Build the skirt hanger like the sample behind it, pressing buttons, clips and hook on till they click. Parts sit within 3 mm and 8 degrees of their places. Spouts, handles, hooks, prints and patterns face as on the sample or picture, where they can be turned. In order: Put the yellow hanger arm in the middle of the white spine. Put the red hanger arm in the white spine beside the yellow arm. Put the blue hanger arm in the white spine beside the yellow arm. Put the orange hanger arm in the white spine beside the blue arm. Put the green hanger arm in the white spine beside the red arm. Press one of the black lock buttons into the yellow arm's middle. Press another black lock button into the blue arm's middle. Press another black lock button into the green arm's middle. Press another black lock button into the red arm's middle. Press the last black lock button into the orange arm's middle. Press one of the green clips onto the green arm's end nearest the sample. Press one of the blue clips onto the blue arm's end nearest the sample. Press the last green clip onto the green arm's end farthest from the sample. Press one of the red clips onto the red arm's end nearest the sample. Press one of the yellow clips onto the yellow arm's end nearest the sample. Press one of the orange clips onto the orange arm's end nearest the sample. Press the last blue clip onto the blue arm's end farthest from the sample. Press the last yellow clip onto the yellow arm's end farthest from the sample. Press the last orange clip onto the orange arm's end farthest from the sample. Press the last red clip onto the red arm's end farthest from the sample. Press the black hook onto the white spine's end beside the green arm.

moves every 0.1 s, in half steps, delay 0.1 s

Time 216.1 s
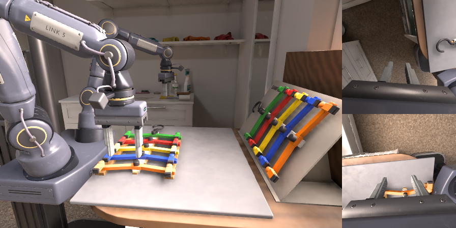C516 R470558362500600500401500513060e399467367 L492554537500600500456500410030e422469515

hold
hold
hold
hold
hold
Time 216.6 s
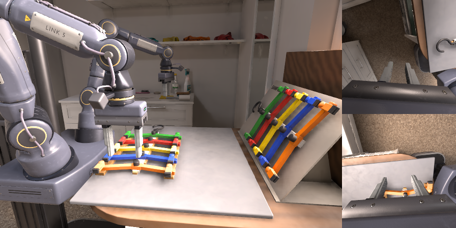C516 R470558362500600500401500513060e399467367 L492554537500600500456500410030e422469515

done
